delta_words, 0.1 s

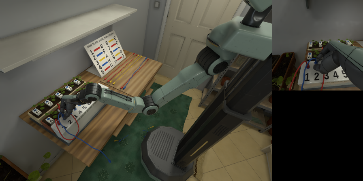R -344 649 407, -38 82 -42, -67 6 74, 1, tips 17 41 149, 22 68 150, 8 54 75, -13 52 68. Base. Camera 1613, 6 72 69, 100 -9 0

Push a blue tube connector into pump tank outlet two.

R down 3 tipaway 0 close 1t504519495i503481494m500500501r500500500 B500500500
